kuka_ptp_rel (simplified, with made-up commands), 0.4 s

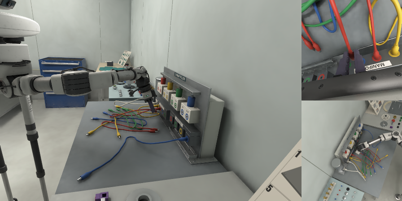R joints 21 99 -92 88 80 -77 58, 842 237 875, 38 6 -93, -18 98 -2, 13. Torso joints 545. Base. Camera 926 -680 1240, -10 94 -32, 99 13 5

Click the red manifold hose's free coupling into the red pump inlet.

PTP_REL {A1 -4.03, A2 5.23, A3 3.75, A4 3.58, A5 -2.36, A6 -0.27, A7 4.23}
GRIP(0.0)
